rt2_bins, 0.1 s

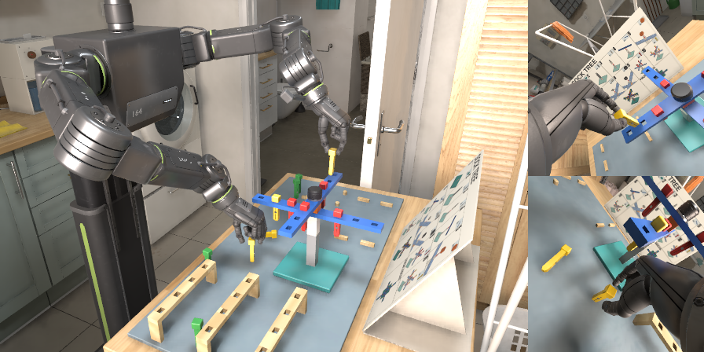R 446 -80 915, 0 0 -100, 94 35 0, 18, tips 13 18 104, 13 61 106, 5 36 63, -9 33 56, -18 33 50. L 589 67 1117, -1 0 -100, -100 1 1, 4, tips 13 -29 104, 13 -52 105, 6 -38 53, -9 -36 47, -18 -35 42. Base. Camera 860 -811 1476, -41 80 -43, 89 45 -2

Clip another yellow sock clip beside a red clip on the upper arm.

0 128 128 128 128 128 128 198 128 128 128 128 128 128 128 128 128 128 128 128 128 128 128 128 128 128 128 128 128 255 128 128 128 128 128 128 128 128 128 128 128 128 128 128 128 128 128 128
